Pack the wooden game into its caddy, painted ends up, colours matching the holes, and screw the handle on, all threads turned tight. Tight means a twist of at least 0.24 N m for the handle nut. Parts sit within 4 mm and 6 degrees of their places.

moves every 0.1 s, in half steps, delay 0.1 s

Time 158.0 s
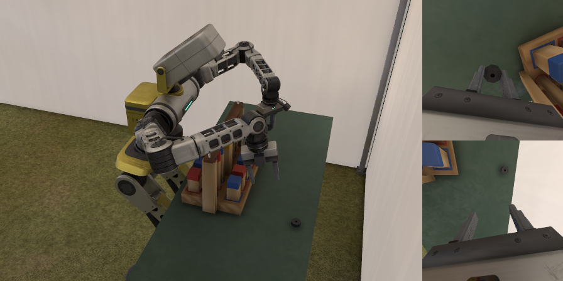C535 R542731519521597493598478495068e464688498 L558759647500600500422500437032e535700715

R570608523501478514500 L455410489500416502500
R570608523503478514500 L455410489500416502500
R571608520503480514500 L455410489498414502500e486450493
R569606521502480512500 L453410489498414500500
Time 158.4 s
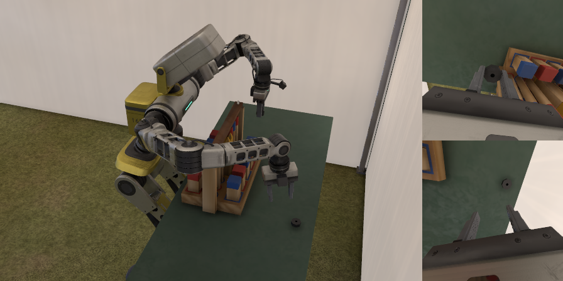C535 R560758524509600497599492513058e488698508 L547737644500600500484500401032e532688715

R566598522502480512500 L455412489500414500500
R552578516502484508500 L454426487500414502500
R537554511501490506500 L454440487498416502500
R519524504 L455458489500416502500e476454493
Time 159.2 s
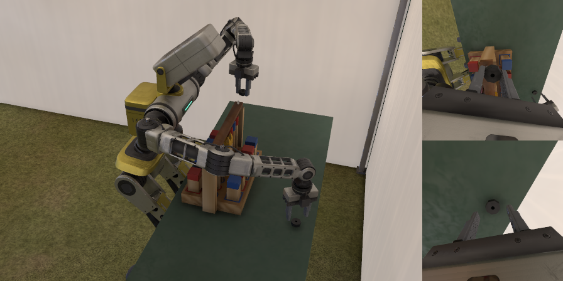C535 R574780529500600500596500526058e504710522 L527714639500600500589500454032e524670711

L487528496500476502500
L496520499500490500500
hold
L500502500
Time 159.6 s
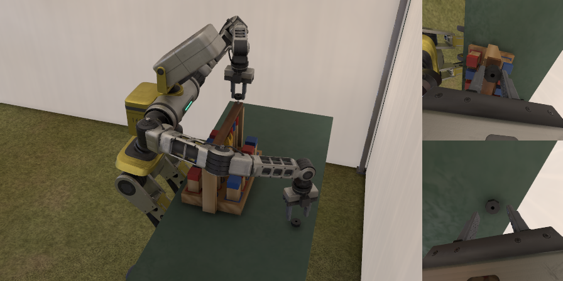C535 R574780529500600499596500526058e503710522 L525719639500600500595500469032e524670711

hold
R500502500502498500500
R500512500
R500524500
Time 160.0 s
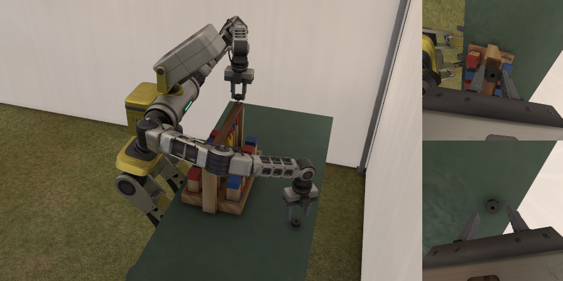C535 R574780529500600500596500527058e503711522 L525719639500600500595500469032e524670711

R500532500
R500536500
R500530500
R500520500500500500463
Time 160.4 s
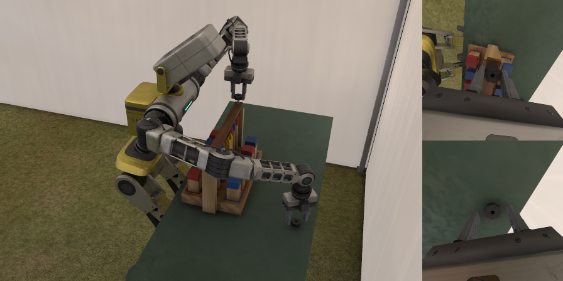C535 R574786529500600500596500527058e504714523 L525719639500600500595500469032e524670711

R500508500
hold
R500502500
R500498500
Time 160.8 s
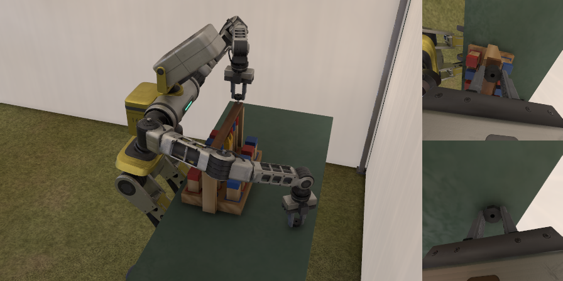C535 R574789529500600500596500527033e504716523 L525719639500600500595500469032e524670711

R496476501500498500500
R488450502500492500500
R465432509500476500500
R440426514500462500500
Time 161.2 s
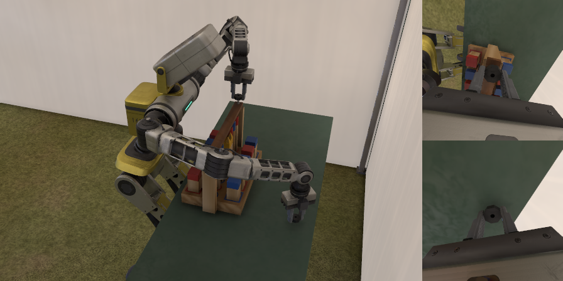C535 R570779530500600500593500536033e500709518 L525719639500600500595500469032e524670711

R422420518500450500500e437440441
R412420520500444502500e433442448
R409420522500442502500
R408420520500442502500
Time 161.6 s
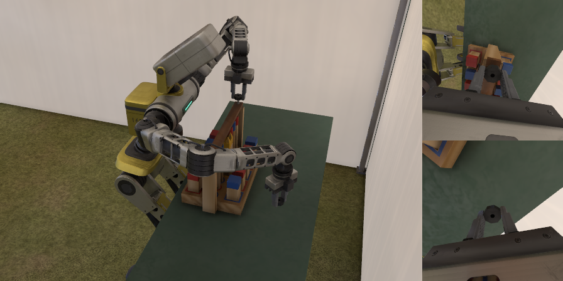C535 R554764533501600500576499565033e489700508 L525719639500600500595500469032e524670711

R408420520500442502500 L500498500
R409420522501440504500
R409420522500440502500
R409420522500442502500
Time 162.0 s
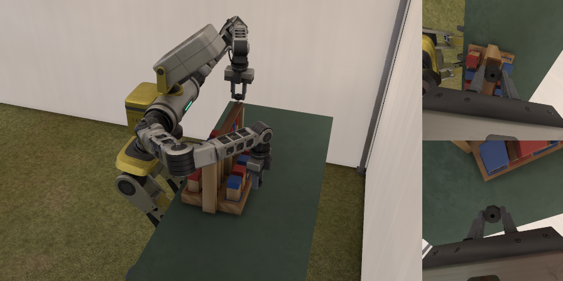C535 R532744539501600500534500594033e471692499 L525719639500600500595500469032e524670711

R409418522500442502500e444476487
R411418522500440502500e447478490
R410420520500440502500e452482493
R410424520500442502500
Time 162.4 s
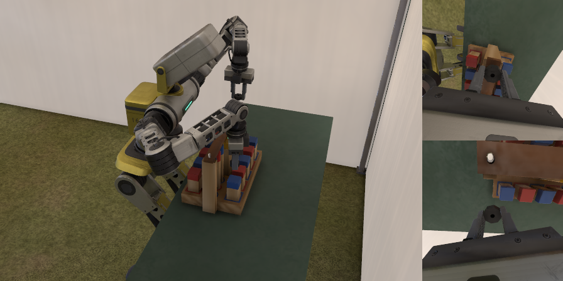C535 R514728543501600500496500600033e461688497 L525719639500600500595500469032e524670711

R418436520500448502500
R430454518498454502500
R451484512500468502500
R471510506500482502500
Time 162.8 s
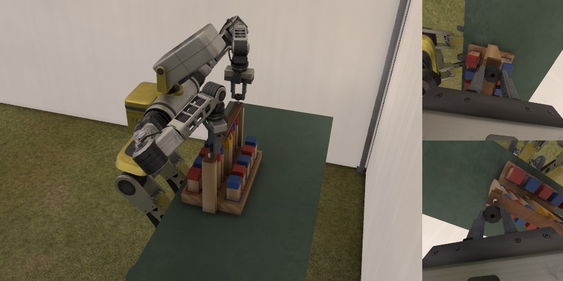C535 R498716547501600499460501592033e453686496 L525719639500600500595500469032e524670711

R486514503500490502500
hold
hold
hold
R502502500 L500502500498500500500
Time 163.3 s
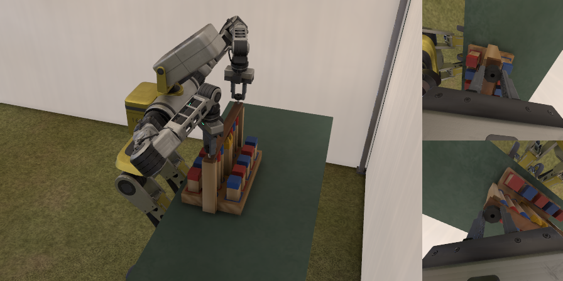C535 R495719547500600500454500589033e451688495 L525719639500600500595500469032e524670711

R502506500 L500504500
R500512500 L500510500
R500518500 L500516500
R500516500 L500516500
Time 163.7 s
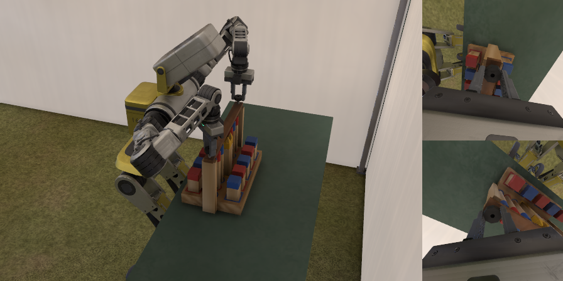C535 R495721547500600500454500589033e451689495 L525721639500600499595500469032e524671711

R500512500 L500512500
L500506500
hold
R502500500
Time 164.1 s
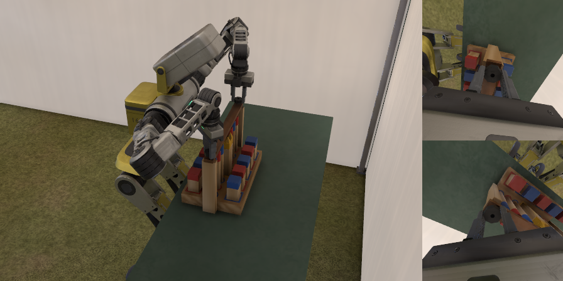C535 R495723547500600500454500589033e451690494 L525722639500600500595500469032e525672711

hold
R502500500502508500500 L500500500498506500500
R502500500500544500500e492492502 L500500500498544500500
R502500500500584500500 L500500500500586498500
R502500500500602500500 L500500500500604498500e514518499
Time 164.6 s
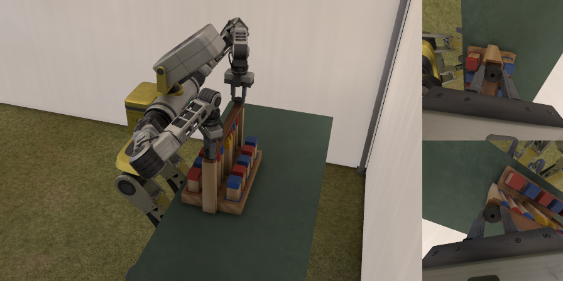C535 R495723547500600500467500595033e451689495 L525722639500600499590500456032e526673711

R502500500500604500500 L500500500498608498500
R502500500500606500500e490488502 L500500500498608498500
R502500500500606500500 L500500500498608498500
R502500498500606500500 L500500500498608498500
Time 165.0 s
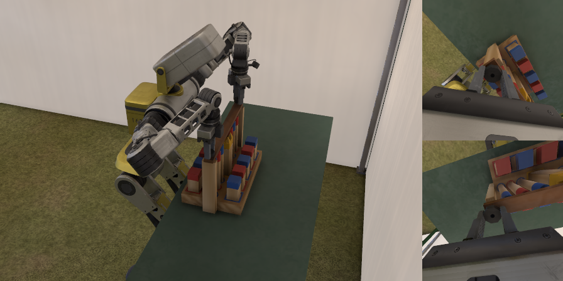C535 R495723547500600500543500590033e449687495 L525723639499600500530500404032e529677710

R502500498500606500500e489488504 L500500500498606498500e512518498
R502500498500606500500 L500500500498606498500
R502500500500604500500 L500500500498608498500
R500500500500604500500e493490504 L500500500498608498500e512520498
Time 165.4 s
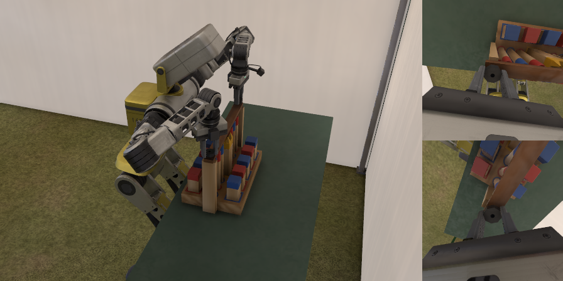C535 R495723547500600500595500532033e447685496 L525723639499600500451500413032e533682709

R500500500500606500500 L500500500498608498500
R500500500500606500500e491488506 L500500500498608498500
R500500500500604500500 L500500500498608498500
R500500500500604502500 L500500500498606498500e509518496
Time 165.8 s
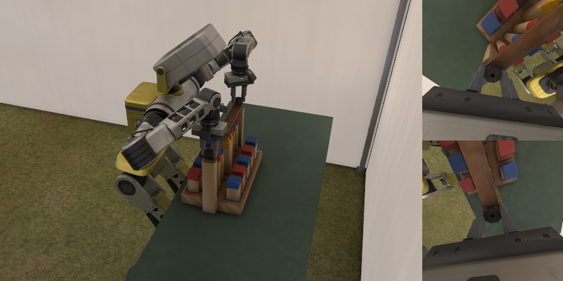C535 R495723547500600500584500446033e445682497 L525723639500600500401500488032e537688707

R500500500500604500500 L500500500498606498500
R500500500500604500500e489484506 L500500500498608498500e507518496
R500500500500604502500 L500500500498608498500e500506502
R500500500500604502500e498496502 L500500500498608498500e498502502
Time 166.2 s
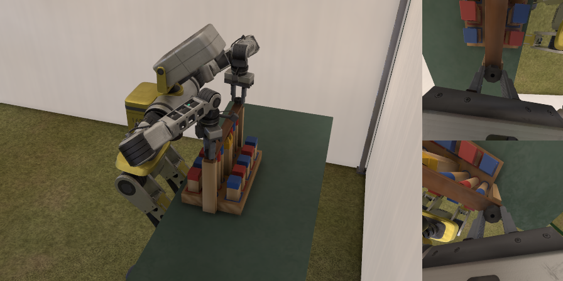C535 R495723547500600500520500402033e443679498 L525723639500600500423500564032e539690706

R500500500500604500500 L500500500498608498500e497500505
R500500500500604500500 L500500500498608498500e498502502
R502500500500604502500e504502497 L500500500498608498500e498500502
R502500500500604502500 L500500498498608498500e500502502
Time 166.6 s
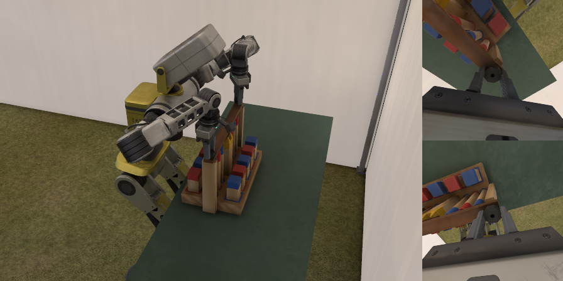C535 R495723547500600500444500417033e443679499 L525723639500600500495500600032e539690706

R502500500500604500500e504504497 L500500498498606498500e497500505
R502500500500604500500 L500500498498608498500e500504502
R502500500500604500500 L500500498498608498500e499502504
R502500500500604500500e502502500 L500500498498608500500e502506502
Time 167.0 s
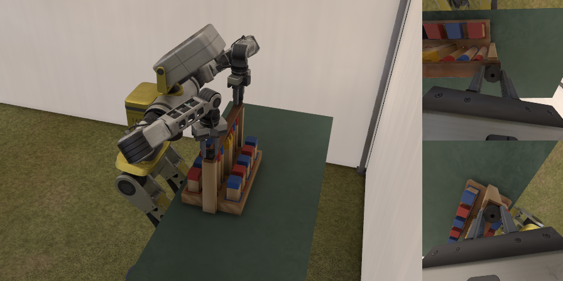C535 R495723547500600500404500472033e443679499 L525723639500600500562500579032e539691706

R502500500500598500500 L500500498498600500500
R502500500500560500500 L500500498498562498500
R502500500500520500500
L500500498498504500500
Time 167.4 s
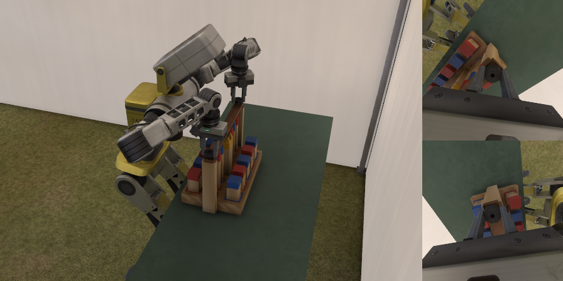C535 R495723547500600500407500536033e443678499 L525723639500600500597500523032e540693705

hold
hold
R502500500500500500510 L500500498498498500510
R502500500500500500509 L500500498498498500509
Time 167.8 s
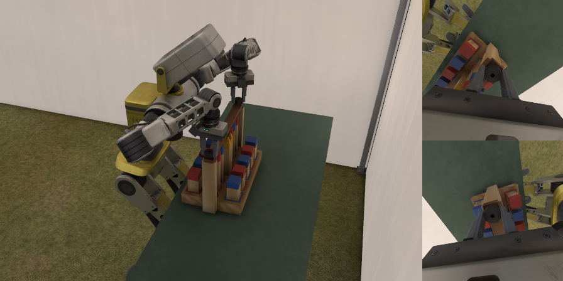C535 R495723547500600500407500537033e443678499 L525723639500600500598500521033e540693705

hold
hold
R498500500500490500500 L500500500500492500500
R500500500500450500500 L500500500500452500500e491486508
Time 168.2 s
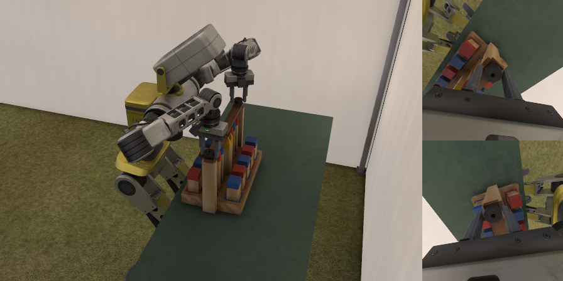C535 R495723547500600500407500538042e443678499 L525723639500600499598501521041e540693705

R500500500500408500500 L500500500500408500500
R500500500500390500500 L500500500500388502500
R500500500500386500500e507512495 L500500500498386502500e484476511
R500500500502384500500 L500500500500386500500
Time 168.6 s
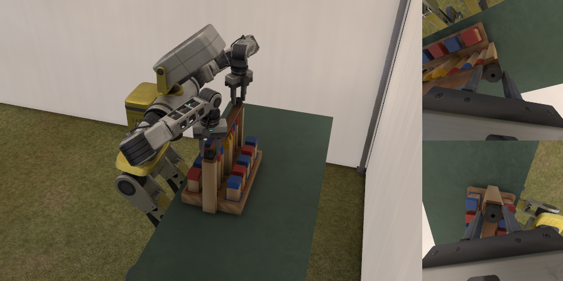C535 R495723547500600500405500470042e445681497 L525723639499600499562501579041e537688707

R500500500500384500500 L500500500500386500500
R502500498500386500500e507510496 L500500500500384502500e485476509
R500500500500386500500 L500500500498384502500
R498500500500386500500 L500500500498386500500
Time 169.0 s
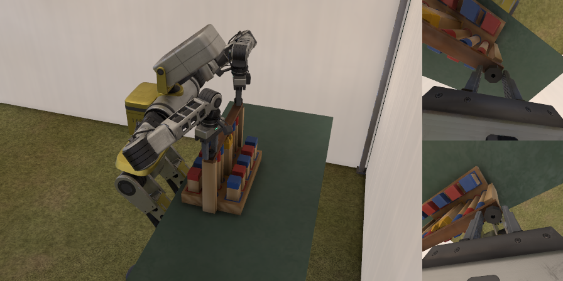C535 R495723547500600500453500412042e446683496 L525723639500600500489500599041e535684709

R500502500500386500500e505512497 L500500500500386502500e485478507
R500500500502386500500 L500500500500386502500
R500500500502384500500 L500500500500386500500e483476505
R500500500500384500500 L500500500500386500500
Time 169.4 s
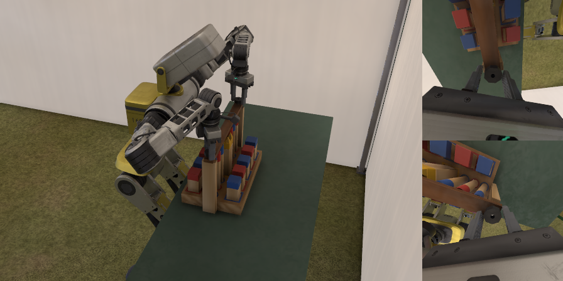C535 R495723547500600500537500407042e448686495 L525723639500600499417500555041e531680710

R500500500500386498500 L500500500500386502500
R500500500502386500500e504508497 L500500500500386502500e480476504
R500500500500386500500 L500500500500384500500
R500500500500386500500 L498498500500384500500
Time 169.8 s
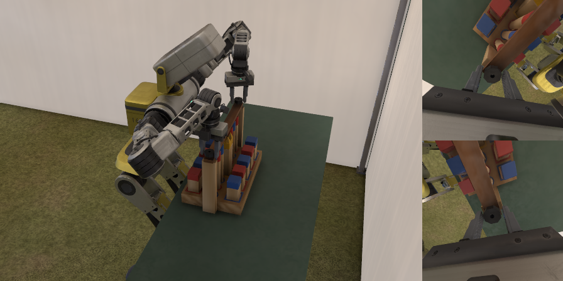C535 R495723547500600500595500470042e450689495 L525723639499600499404499472041e527675711

R500500500500384500500 L500500500500386502500e478476502
R500500500500384500500e506508499 L502500500500386502500
R500500500500386500500 L500500500500386500500
R500500500502386500500 L500500500500386500500
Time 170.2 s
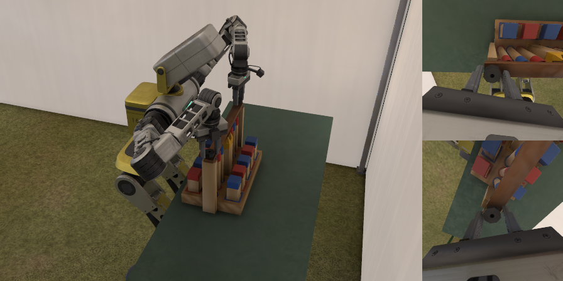C535 R495723547500600500584500554042e452691494 L525723639499600499461499408041e522669711

R500500500502386500500e506508499 L500500500500386502500
R500500500500386500500 L500500500500386502500e494494499
R500500500500390498500 L500500500500390500500e502502500
R502500500500412500500 L500500500500412500500
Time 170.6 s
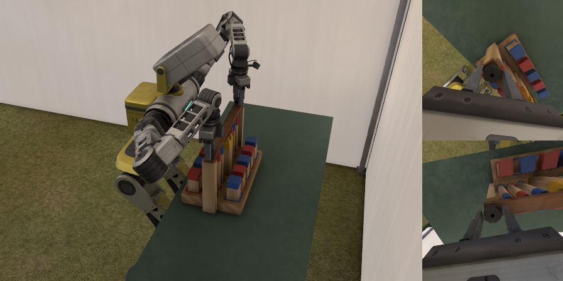C535 R495723547500600500512500599042e453693494 L525723639500600499546499411041e519666711

R500500500500438500500 L498498500500438500500
R500500500500464500500 L500500500500464500500
R500500500500484500479 L500500500500484500479
L500500500
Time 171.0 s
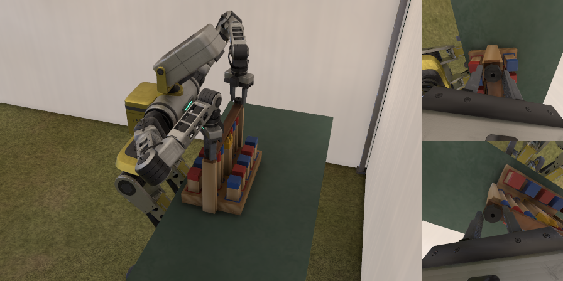C535 R495723547500600500463500593042e455695494 L525723639500600499583499444041e518665711

hold
hold
R500500500500508500500 L500500500500508500500
R500502500500544500500 L500500500500546500500
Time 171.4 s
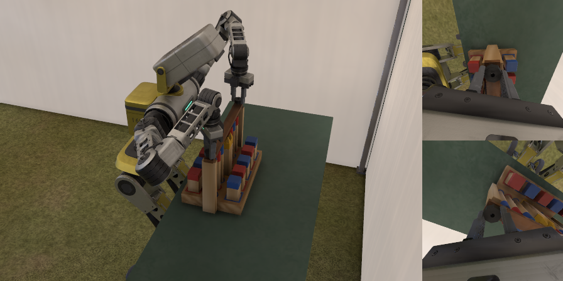C535 R495723547500600500461500592033e455695494 L525723639500600499584499445032e518664711

R500502500500584500500e490488502 L500500500500586500500
R500502500498602500500 L500500500500602500500
R500502500500604500500 L500500500500606498500
R500502500500604500500 L500500500500608498500e518520498
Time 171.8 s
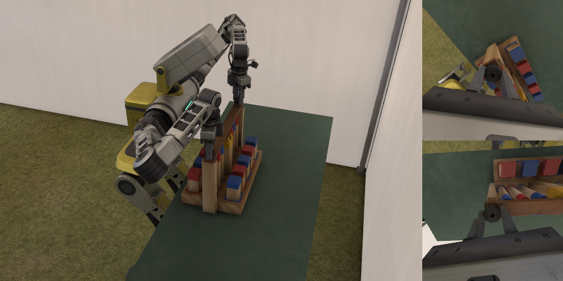C535 R495723547500600500523500597033e453693494 L525723639499600499535499406032e522668711

R500502500500606502500 L502500498500608498500
R500502502500606502500e493486504 L502500498500606498500
R500502502500604502500 L502500498500606498500
R500502502500604502500 L502500498498608498500e516520499
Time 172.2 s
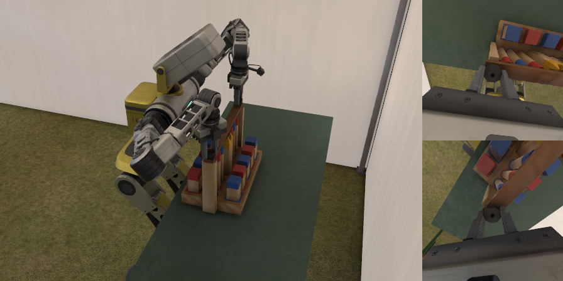C535 R495723547501600500590499543033e451691494 L525723639499600500447499415032e527675711

R500502502500606502500 L502500498497608496500
R500502502500606502500 L502500498497606496500
R502502502500604502500e495486505 L500500498498606498500e514518497
R502502502500604502500 L499500496498608498500
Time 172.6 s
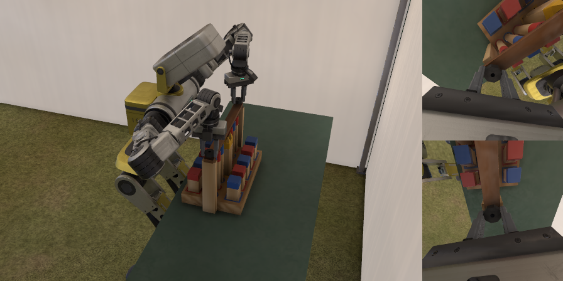C535 R495723547501600500597499474033e450689494 L525723639499600500404499471032e530678710

R502502502500606502500 L499500496498608498500
R502500502502606502500e495488505 L499500496498606498500e512520498
R504500501502606502500 L499500496498606498500
R504500501502606502500 L499500496498608498500
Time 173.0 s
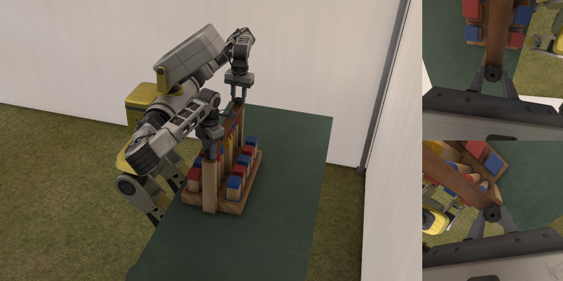C535 R495723547500600499539499408033e448686495 L525723639499600500419499559032e534684709

R504500501502606500500e495488503 L499500496496608499500e510520498
R504500501502604500500 L499500496496608499500
R504500501502604500500 L498500498498608498500
R504500499502606500500e491488506 L498500498498608498500e509520496
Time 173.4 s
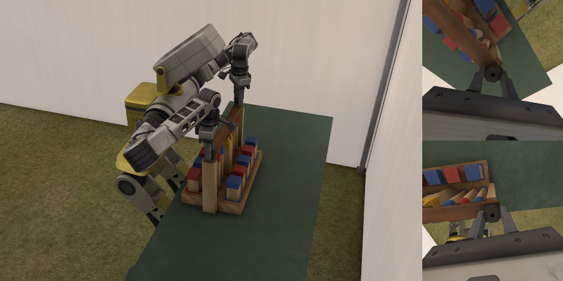C535 R495723547500600500461500408033e447684496 L525723639500600500488500599032e537688707

R504500499500606500500 L498500498498608498500
R504500499500606500500 L498500498498606498500e504510499
R504500499500606500500 L498500498498606500500e500502502
R504500497500606500500 L498500498498608500500e499500504
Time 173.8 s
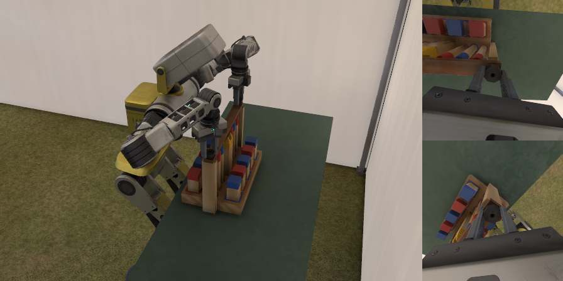C535 R495723547500600500407500464033e445681497 L525723639500600500564500577032e539690706

R504500497500604500500 L498500498498608500500e499502506
R504500497500604500500 L498500498498608500500
R502500498500598500500 L498500500498600500500e509520494
R502500498500562500500 L500500500498562500500
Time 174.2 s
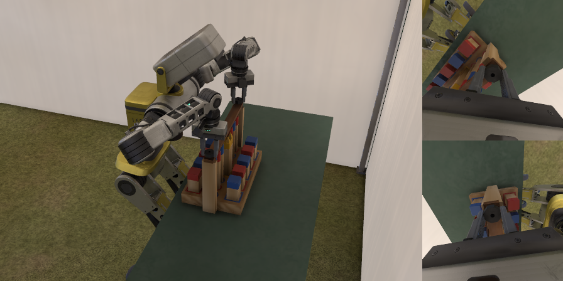C535 R495723547500600500408500540033e443679498 L525723639500600500600500508032e540693705

R502500498500522500500 L500500500498522500500
hold
hold
R502500498500500500510 L500500500498498500510
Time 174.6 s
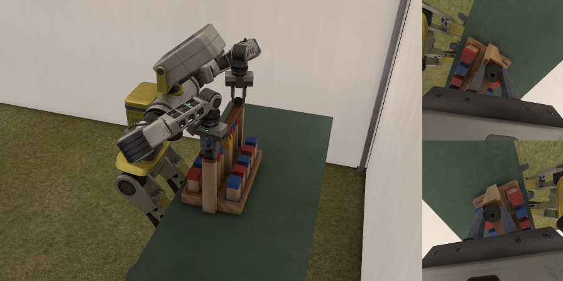C535 R495723547500600500413500549033e443678499 L525723639500600500600500498032e540693705

R502500498500500500509 L500500500498498500509
R500500500500498500500 L500500500498500500500
hold
R500500500500492500500 L500500500500492500500
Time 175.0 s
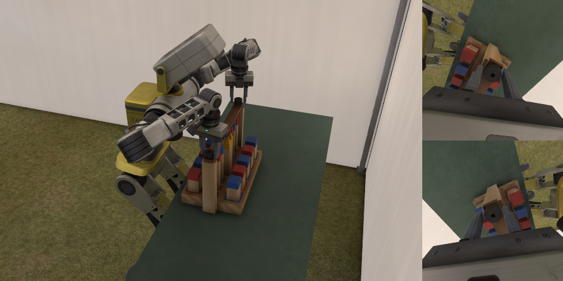C535 R495723547500600500413500549042e443679498 L525723639500600499600500498041e540693705

R500500500500452500500 L500500500500450500500
R500500500500408500500e505508497 L500500498500408502500e488478511
R500500500500388500500 L500500498500390502500
R500500500500384500500 L500500500500386500500
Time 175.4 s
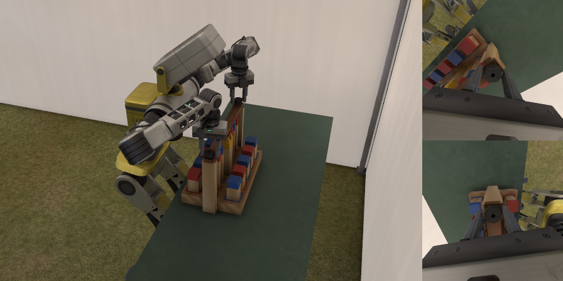C535 R495723547500600500400500493042e444680498 L525723639500600499584501554041e538690706

R500500500500386500500e507512495 L500500500500386500500e486474511
R500500500502386500500 L500500500498386502500
R500500500500384500500 L498500500498384502500
R500502500500384498500e505510497 L500500500500384502500e483476507
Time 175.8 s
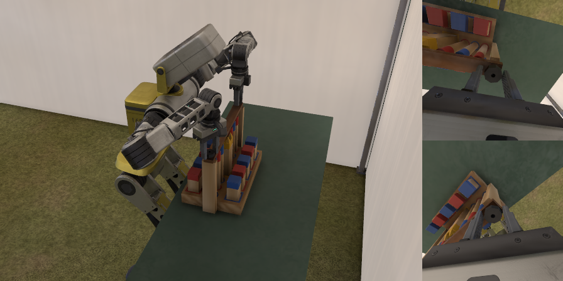C535 R495723547500600500442500418042e446684496 L525723639499600499512501599041e535685709

R500500500502386498500 L500500500500386500500
R500500500500386500500 L500498500500386500500
R500500500500386500500 L500500500500386502500e483476505
R500500500500386500500 L500500500500386502500
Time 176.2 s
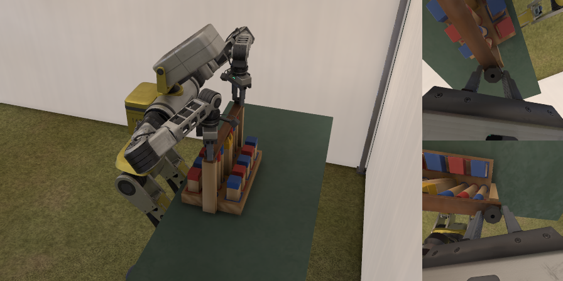C535 R495723547500600500526500403042e448686495 L525723639500600499432500573041e531680710

R500500500500386500500e505508497 L498500500500386500500
R500500500500384500500 L500500500500386500500
R500500500500384500500 L500500500500386502500e483478505
R500500500502386500500 L500500500500384502500
